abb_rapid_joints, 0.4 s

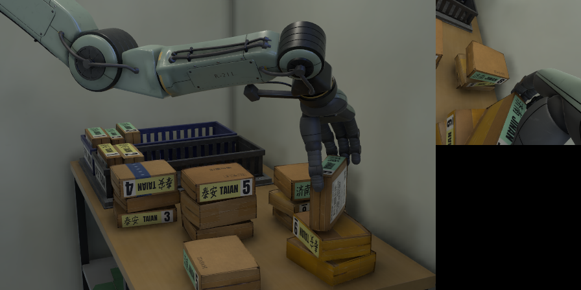R joints 48 47 54 37 -88 -86, 636 -434 184, 11 -13 -98, 79 61 1, 115, tips 21 -15 145, 27 133 144, 5 131 148, -16 126 145. Torso joints 677. Base. Camera -22 -1221 521, 46 84 -27, 88 -48 -1
MoveAbsJ [48.0,46.6,53.9,36.6,-87.7,-86.1], vmax, fine, tool0;
g_MoveTo 115.2;
Set_thumb [20.5,-15.2,145.3];
Set_index [27.2,132.9,144.0];
Set_middle [5.5,130.8,148.1];
Set_ring [-16.3,126.5,145.1];
Set_torso [677.4];
Set_base [0.0,0.0,0.0];

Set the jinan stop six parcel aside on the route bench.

MoveAbsJ [46.3,43.5,69.9,35.4,-94.9,-74.8], vmax, fine, tool0;
g_MoveTo 113.1;
Set_thumb [17.6,-7.0,146.4];
Set_index [27.1,125.1,146.8];
Set_middle [5.5,119.8,149.8];
Set_base [-0.1,0.0,0.0];
